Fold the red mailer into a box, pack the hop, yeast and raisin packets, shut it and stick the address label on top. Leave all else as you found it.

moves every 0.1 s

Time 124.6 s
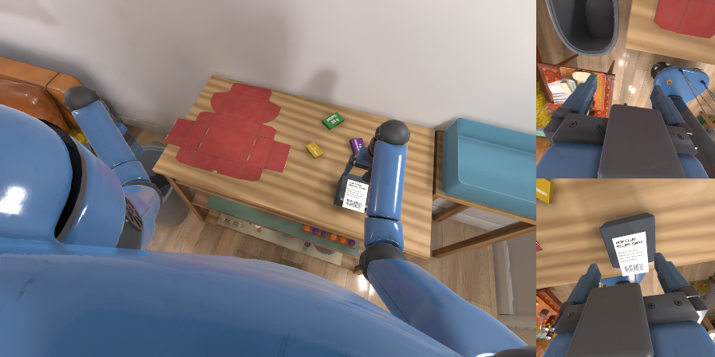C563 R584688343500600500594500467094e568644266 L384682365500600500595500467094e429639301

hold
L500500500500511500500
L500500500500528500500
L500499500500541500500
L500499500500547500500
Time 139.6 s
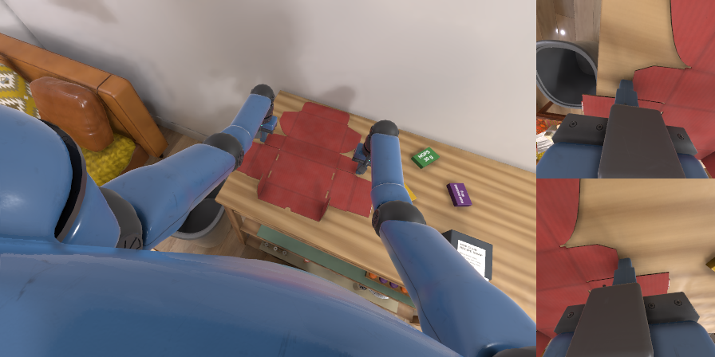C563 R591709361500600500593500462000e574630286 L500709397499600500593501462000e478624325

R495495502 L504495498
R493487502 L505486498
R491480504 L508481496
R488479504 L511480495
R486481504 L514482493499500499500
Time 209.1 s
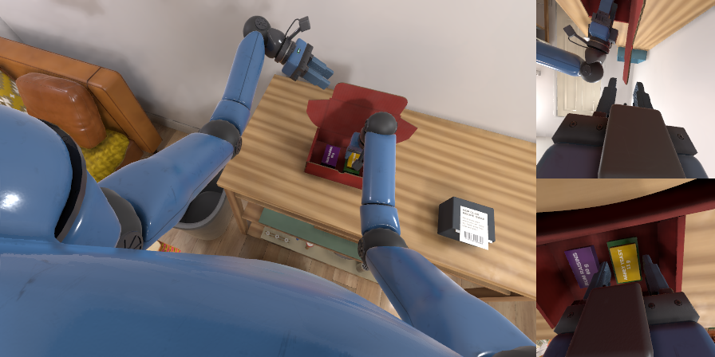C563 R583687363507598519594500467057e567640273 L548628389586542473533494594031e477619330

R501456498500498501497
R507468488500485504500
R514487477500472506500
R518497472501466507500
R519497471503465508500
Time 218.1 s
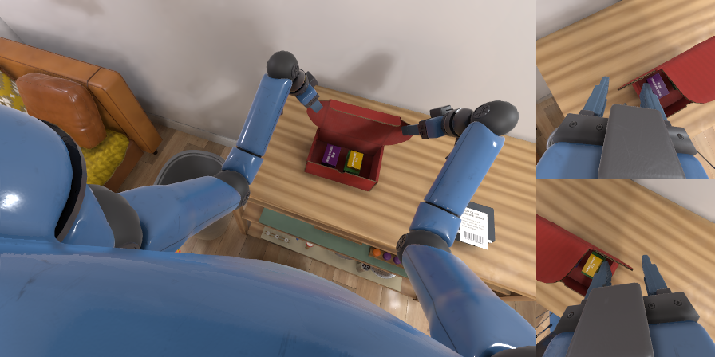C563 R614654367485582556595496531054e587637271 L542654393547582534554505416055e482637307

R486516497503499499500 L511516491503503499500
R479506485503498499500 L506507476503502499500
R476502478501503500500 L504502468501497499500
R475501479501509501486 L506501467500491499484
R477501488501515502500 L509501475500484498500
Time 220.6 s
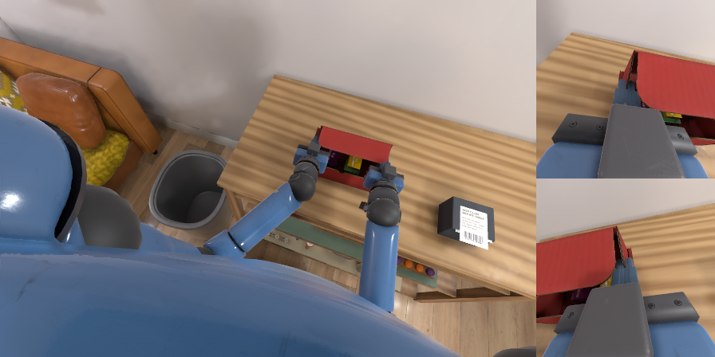C563 R595668349532534589594501466002e559654219 L545668367531533589594501467002e465654265

L500503500499501500512
L499503499
L495503493
L491504486
L487501481
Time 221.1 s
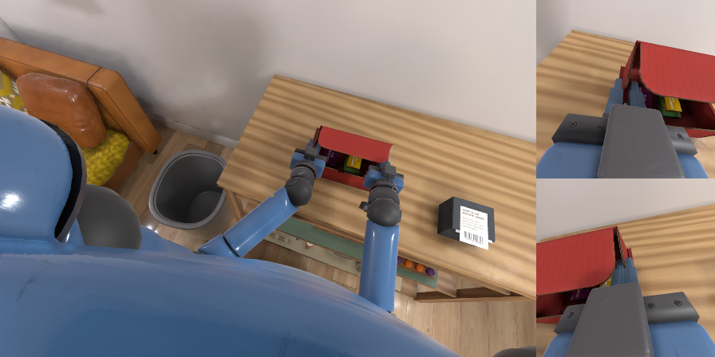C563 R595668349531534589594501466002e559654219 L542669363532534589594500466014e462654262

L483497481497500498500
L478490489487497491500
L475483497475495483500
L479476502468493478500
L487468504464490476500
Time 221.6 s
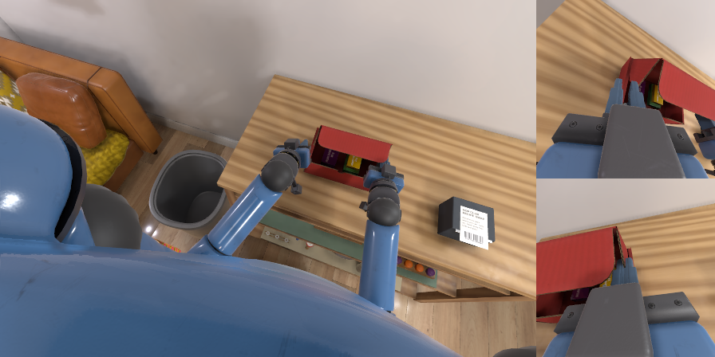C563 R595668349532534589594500466002e559654220 L531660359537556574591464481014e458654259

L498462506460488477540
L511461507458486479540
L522465507457483482540
L531473505456481485540
L536483501456480488535
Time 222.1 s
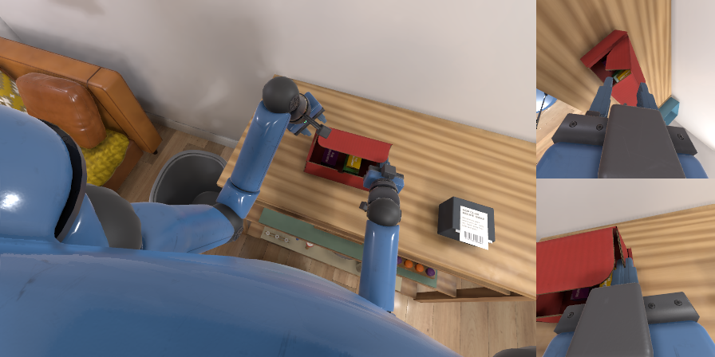C563 R595668349531534589594500466002e559654219 L541643362547583529568444548051e478647290

L540494496456479491500
L542502494456479494500
L542505493456479497500
L542506493461481499500
L543506493473487500500
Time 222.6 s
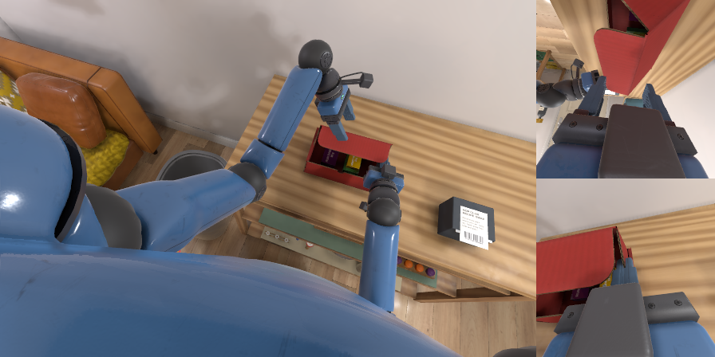C563 R595668349532534589594500466002e559654219 L563644358552583481538498593065e492632310

L535505494486493500500
L518503497495497500500
hold
hold
L500513502
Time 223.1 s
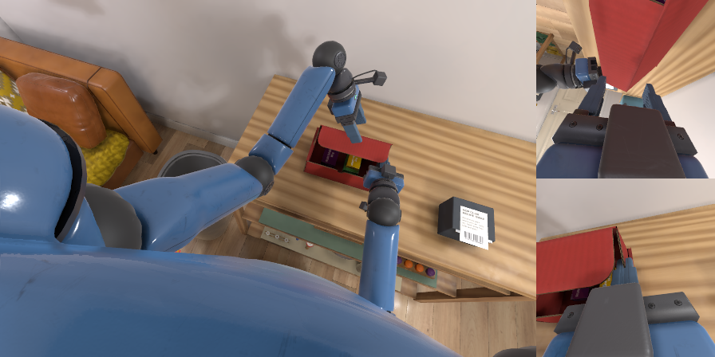C563 R595668349532534589594500466002e559654219 L570645357552582476534506594065e496628312

L500524503
L500522502
R501501500500501500512 L500513501
R502501500
R502501498 L500502500
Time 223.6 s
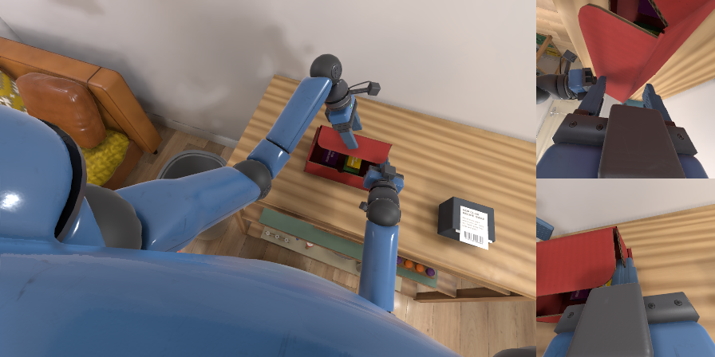C563 R595668349532534589594500466002e559654219 L570653358552582476534506594065e495630310

R501501492
R499502484
R498499477 L500501500
R500499474499500502486 L501501501
R504505479496500511500 L501502501
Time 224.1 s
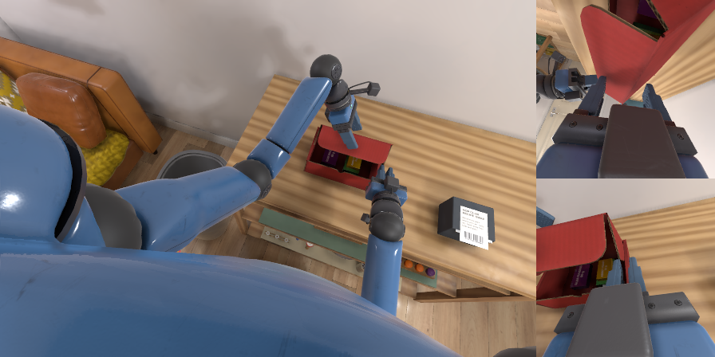C563 R595669339531537588594503466014e557653211 L570654358552582476534506594065e495630310

R508513487494500521500 L501503501
R508517495492500526500 L500504501
R506518501491500526500 L500504501
R502517508490501526500 L501503502
R500514513491502524500 L501502501
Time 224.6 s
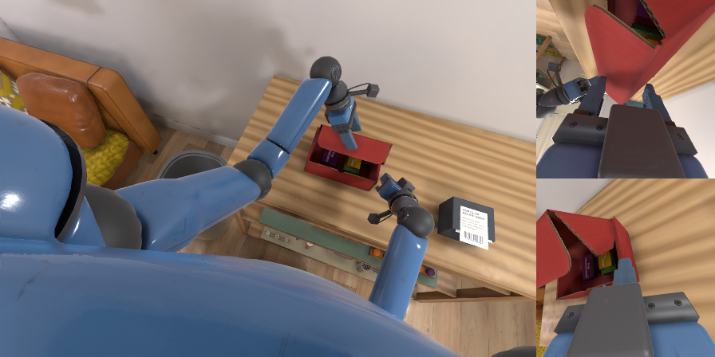C563 R598678339509560580583540461000e557654219 L571656359552582476534506594065e495630310

R499512509494502515500 L500502501
R500512503 L500503502501499500494
R500507500 L500505502502499499500
R500506499 L501507502504500498485
L502508504510500497500
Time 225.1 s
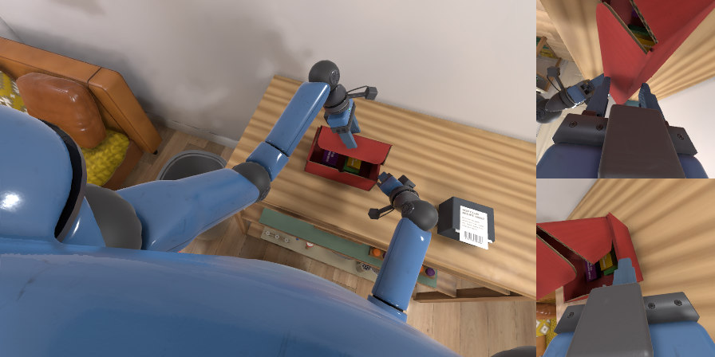C563 R598680341504562578579546459000e560654224 L571657360554582479533502594050e495631310

L502507504515500495490
L503506505518500494500
L502506503518500493493
L500510497519500493495
L498515490519500494500
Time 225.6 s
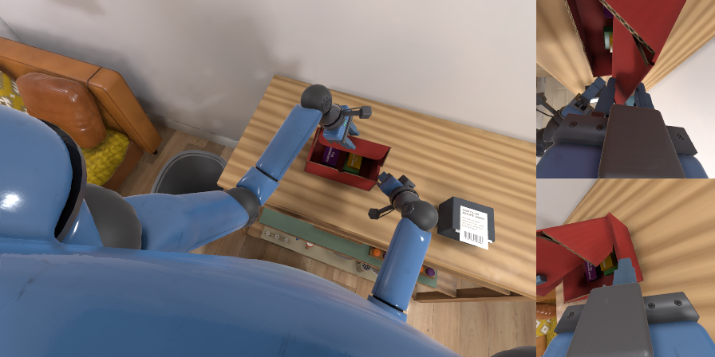C563 R598680341504562578579546459000e560654224 L571661360564577508531465588035e488641298

L497519488519500493500
L497521489519501493500
L497522490518500494500
L498522492518500494500
L498523493519500493500
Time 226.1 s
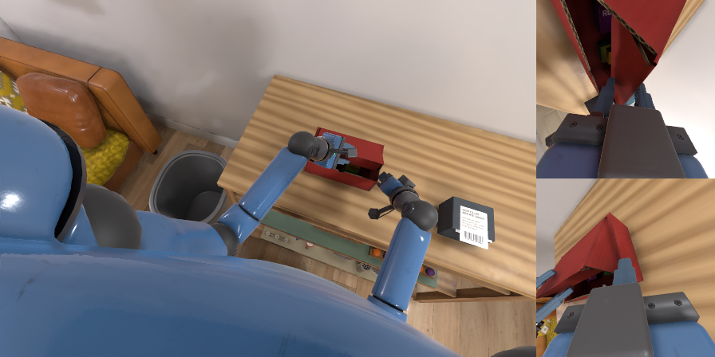C563 R598680341504562579579546459000e560654224 L569671354573561533525433570037e475651279

R500505499 L499522494516500494500
R500498499 L499513496499500500500
R502490498 L500503497481500507513
R512481492 L500499496471500511500
R523479482500501501532 L498500493467500512519
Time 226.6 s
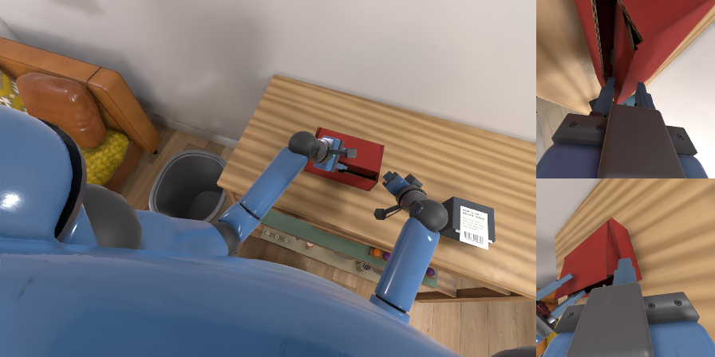C563 R601675337504563578578546458000e560654224 L568675351568571519529450582037e476650279

R529488473500507507500 L497503492469500512500
R531498469501514513500 L497505492473501510521
R531503467501517516500 L498508493480501507500
R531503467502517516500 L498511495487500505500
R531502468503517515500 L499512496491500504500
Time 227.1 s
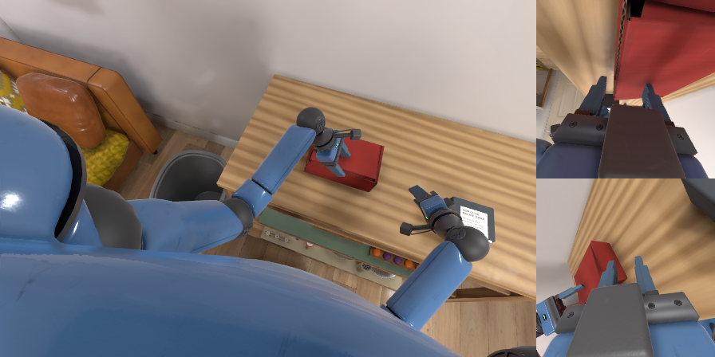C563 R617674322508563578555562444032e557654221 L567678348558581491533487593063e484644292

R531501467503516515500 L499511498494500502500
R531499467504516514500 L500509499497500501500
R531497468505515512500 L500508500
R531493470505514511500
R532490471506514510500 L500503500500500501488
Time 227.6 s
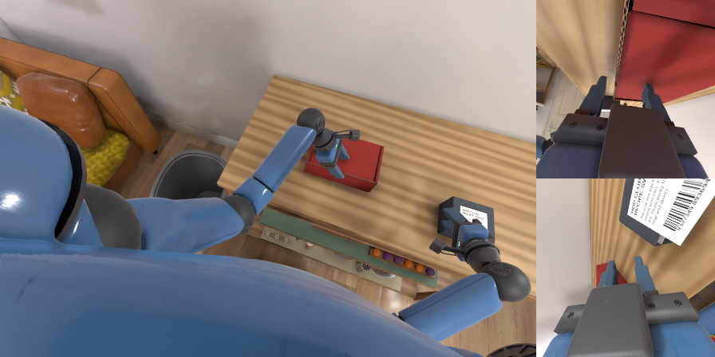C563 R636672303516558580516578440032e555654223 L567681349557581487534492594063e485644294

R532491471507514509500 L500491500
R530494469508513508500 L499478500500502500460
R525504467509511507500 L495479505507510499460
R520515467509511506500 L489490509515519498460
R513526470510511505500 L487496511518523498500
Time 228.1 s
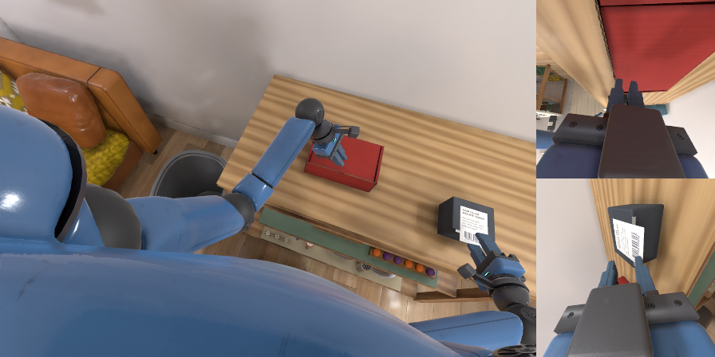C563 R649674285527548584492588453032e555654224 L563674351555583488551479584005e485643295

R506531474510510504500 L487498511518524498500
R502521485506506503500 L488498512518524498500
R501507495 L487498512517524499500
L487497511517524499500
L487497511517524499500
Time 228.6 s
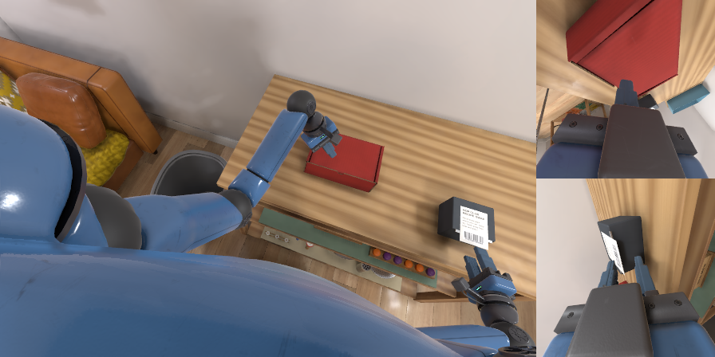C563 R650682279531542585485591461032e552654224 L556673357552585491579456542000e483642297

L486498511518524500500
L487498510517525500500
L487498510517525500500
L487498512517525500500
L487498511516525500500
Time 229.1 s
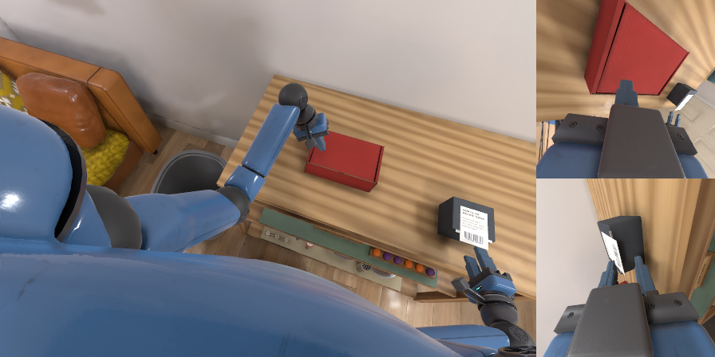C563 R650681279531542585485591460032e552654224 L549672363549587495586451486000e482642299

L487497511516525500500
L487497511516525501500
L487497511516525501500
L487497511516525501500
L487498511516526501500
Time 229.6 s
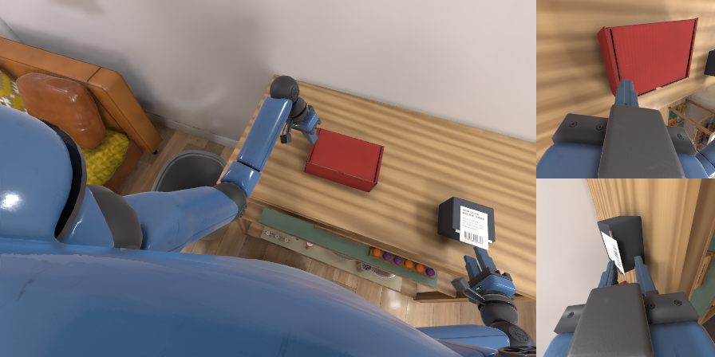C563 R650681279531542585485591460032e552654224 L542670369546589499567464435000e480641301

L487498511516526502500
L487498511515525502500
L487497511515525502500
L487497511515526502500
L487497511515526502500
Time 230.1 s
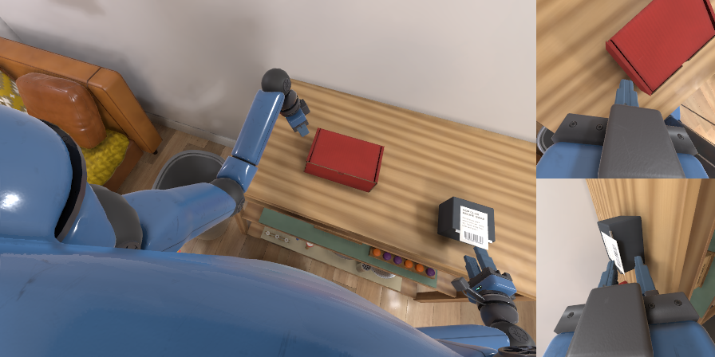C563 R650681279531542585485591460032e552654224 L535669375543590502527489404000e478640304

L488498510514524502500
L492499506508515502500
L497499502503505501500
R500500500
hold
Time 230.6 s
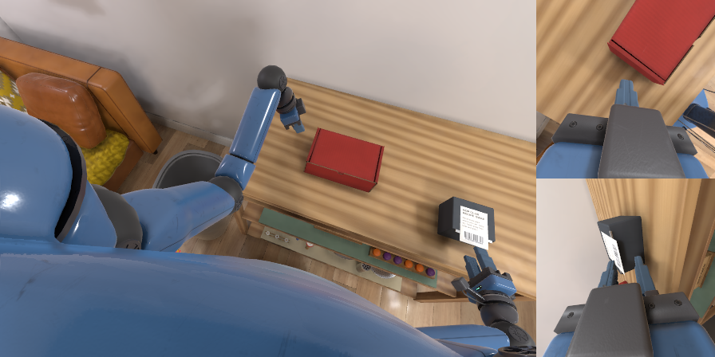C563 R650681279531542585485591460032e552654224 L532669377542591504509500400000e478640305

L500500500
hold
R501500505
R504499513
R506499518
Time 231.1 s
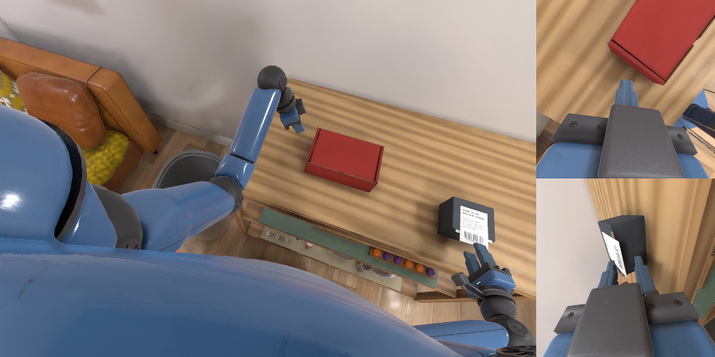C563 R652681283531542585485591460032e553654224 L532669377542591504510500400000e478640305

R507499520
R505499515
R502499507
hold
hold
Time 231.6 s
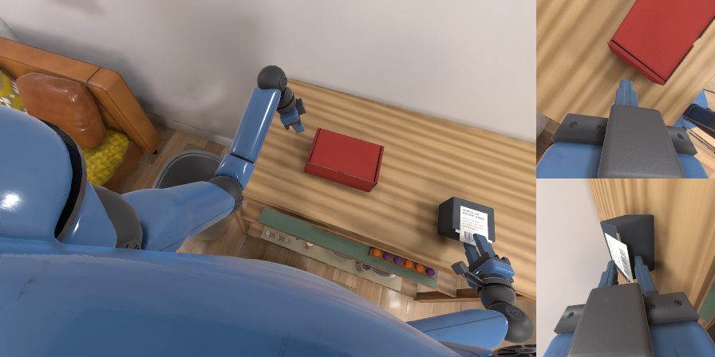C563 R653681289531542585485591460032e556654224 L532669377542591504510500400000e478640305

R500500499500500500468
hold
hold
hold
hold
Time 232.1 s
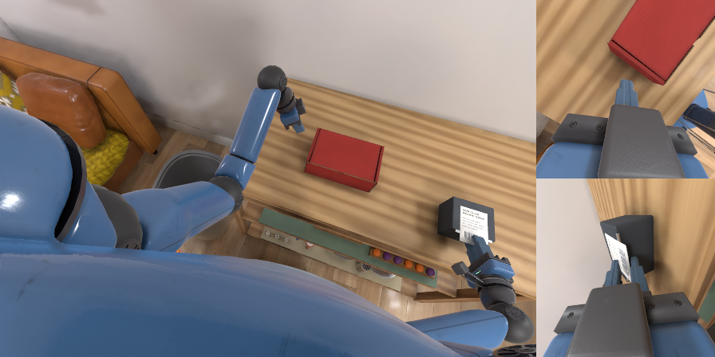C563 R653681288531542585485591460020e556654224 L532669377542591504510500400000e477640305

hold
hold
hold
hold
hold
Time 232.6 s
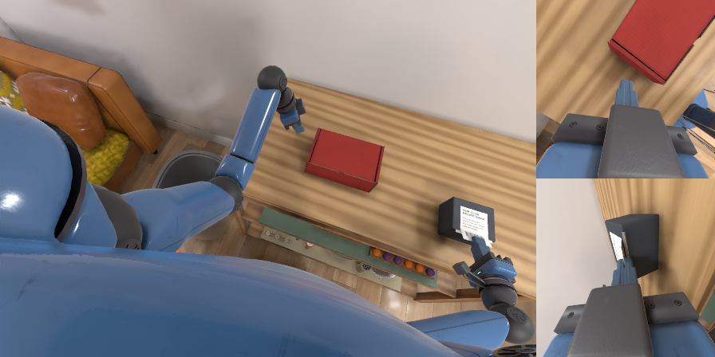C563 R654679289532540586486592463000e557654224 L532669377542591504510500400000e478640305

R499506499
R499498498
R499488498
R499475497
R498466496
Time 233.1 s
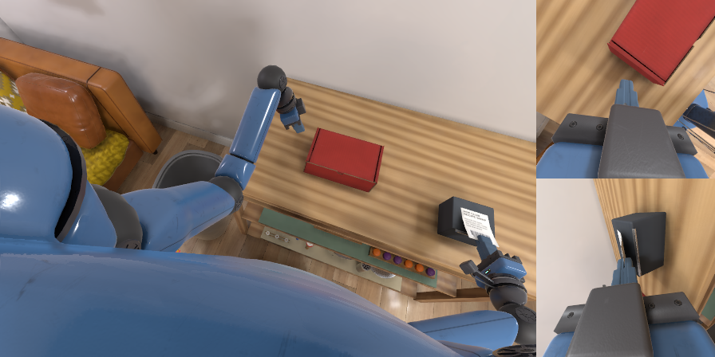C563 R653674288531542585485591461000e556654224 L532669377542591504510500400000e477640305

R496462492
R495464488
R497478492
hold
R500499500
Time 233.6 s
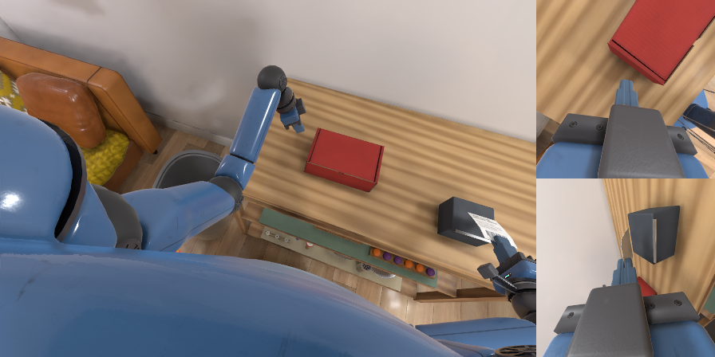C563 R652660284531543585485590460000e556654224 L532669377542591504510500400000e477640305

hold
R499499504
R493494522
R485489540
R481487549
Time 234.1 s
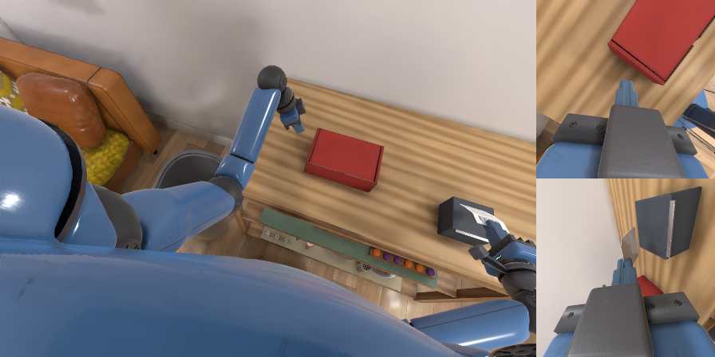C563 R647657296531543585485590460000e556654224 L532669377542591504510500400000e477640305

R479487550
R473490546501499500500
R466493542
R460498536
R455501532
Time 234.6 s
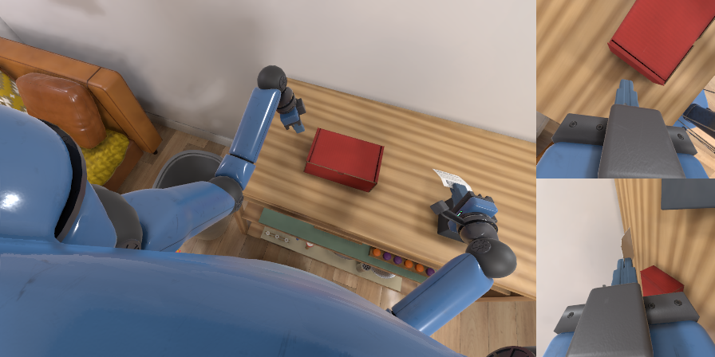C563 R632653318531542585485591460000e555654220 L532669377542591504510500400000e477640305

R453503530
R453504529
R453504529501500499500
R453504528
R453504528
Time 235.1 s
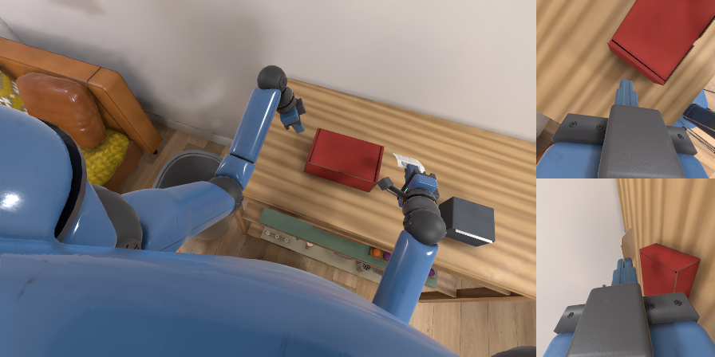C563 R604656335532541585486591461000e555653214 L532669377542591504510500400000e477640305

R453504529 L504500499500501500500
R453504529 L522503497500504502500
R453504529 L542505494500507504500
R455510527 L552506491500508504500
R458517524 L553506491501509504500
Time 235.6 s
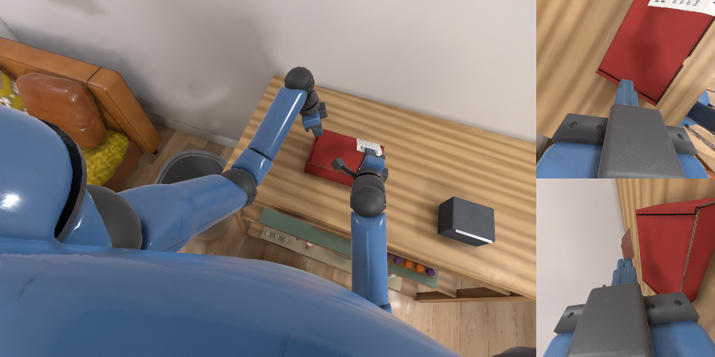C563 R578660351532541585486591461000e560654222 L550671374538593500499500400000e486636307

R464529516 L552506491501509504500
R472539508 L551505491500509504500
R485536502 L551505491500508503500
R495526498 L549507492500508503500
R499517497 L530513494
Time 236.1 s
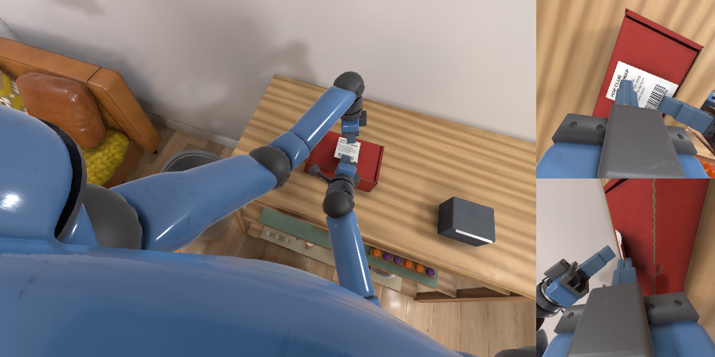C563 R568676354531541586486591461000e560654224 L577675370530595494483499401000e505621313

R500510498 L510517498
R499504499 L499518500
R499501499500500500516 L498514501
R499499499
R499498497 L499508500
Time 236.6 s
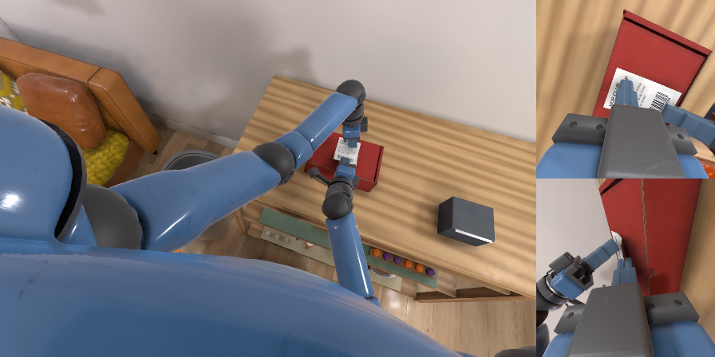C563 R569678354531541586486591462000e561654225 L579681370531595495483500401000e507618315

R497496490
R494495484500500500506
R494493483
R498491484499499499530 L498506500
R518491489493496495500 L498500499
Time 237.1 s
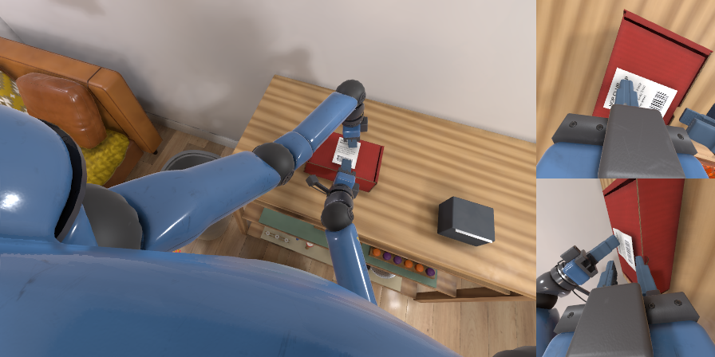C563 R567674345531542586488591460042e562654217 L578681370531595495483500401000e507618314

R540492492487494491500 L497493495
R550491493485492489500 L494492486
R550491493484490489500 L491497478
R550490492484490489500 L493508481
R550490492484489489500 L496515491
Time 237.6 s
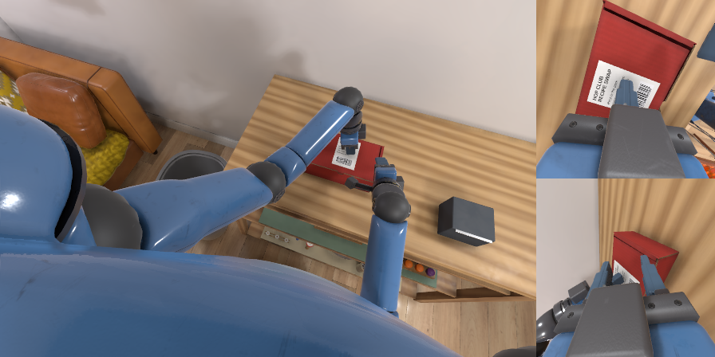C563 R594669341527559576514576436051e560654220 L575681363531595495483500401000e503627308

R550492493485489490500 L499512498
R551493495485488490500 L499507499
R551493495484488491500 L499500498
R547492494485488492500 L497492495
R528495496491492495500 L494491485
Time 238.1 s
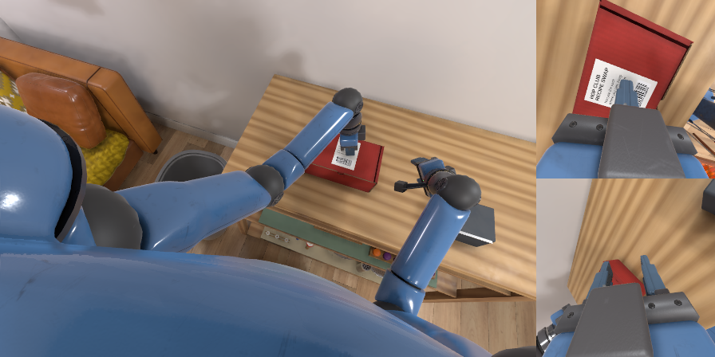C563 R620665337522574563540552425051e567653236 L574679360531595495483500401000e501629305

R509497498 L491496475500501500500
L492507479
L496514490500500500500
L499511498
L500506499
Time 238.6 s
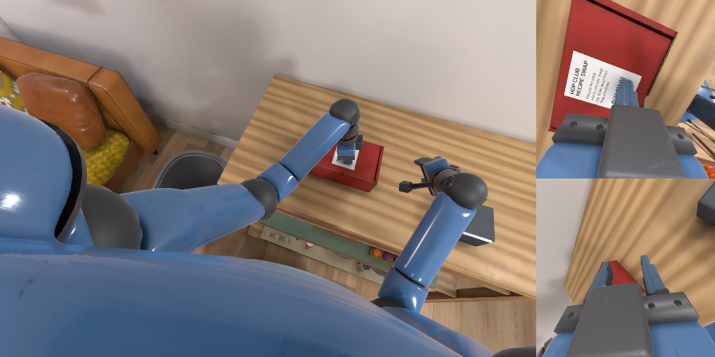C563 R621664338522574563541551425051e569653239 L572681354531595495483501401000e499635301

L499499498
L496489498499499500540
L482479503500491500540
L466475508501483499540
L456480511502480499540
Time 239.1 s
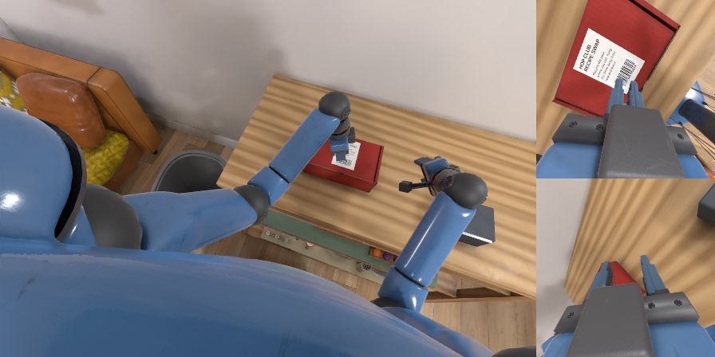C563 R620665337522575563541551425051e568653238 L564674355532595499496501400012e493638298

L452487514501479498538
L452492515501479498500
L453494515501480497500
L453495515501480497500
L452495514501479496500
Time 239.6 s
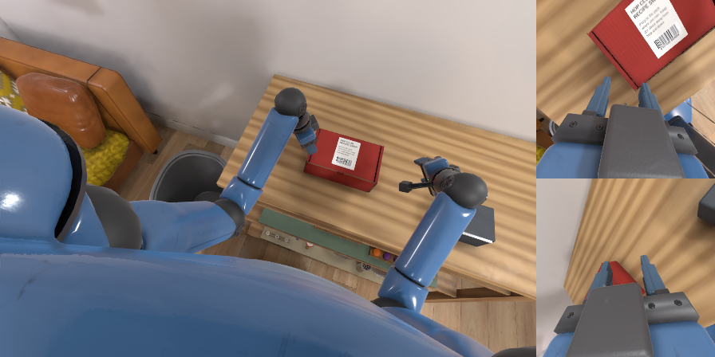C563 R621664337522575563541551425051e569653238 L536669363534593516538502408050e479646292

L452495514501480495500
L456495514500481495500
L473497509500488497500
hold
hold
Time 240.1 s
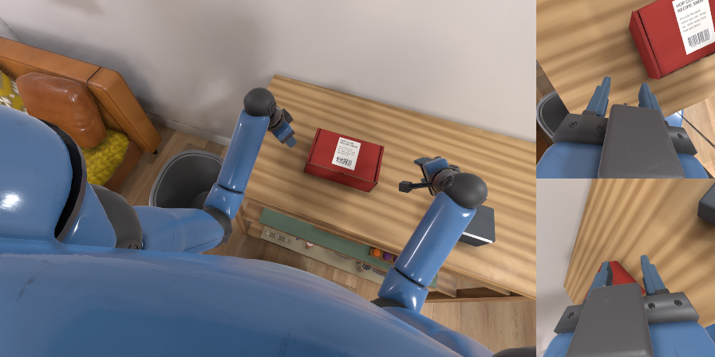C563 R621664337522575563541551425051e569653238 L521667368535591524558500418050e471649288

hold
hold
hold
R499500499
R499500499
